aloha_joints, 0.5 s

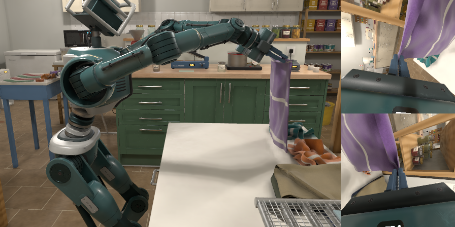R joints 115 22 -101 66 -111 52 -37, 727 -118 1192, 87 9 -48, 48 0 88, 4. L joints 124 16 -118 65 77 -47 -30, 729 116 1193, 88 -1 -48, -48 1 -88, 4. Torso joints 345. Base. Camera 375 -1248 1312, -4 96 -28, 100 4 0
[2.163, 0.285, -2.065, 1.131, 1.337, -0.824, -0.528, 0.04, 2.010, 0.387, -1.766, 1.160, -1.941, 0.901, -0.644, 0.04, 0.345, 0.000, 0.000, 0.000]

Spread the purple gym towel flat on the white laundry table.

[2.161, 0.284, -2.065, 1.130, 1.330, -0.821, -0.522, 0.01, 2.010, 0.391, -1.768, 1.167, -1.954, 0.893, -0.639, 0.00, 0.345, 0.000, 0.000, 0.000]
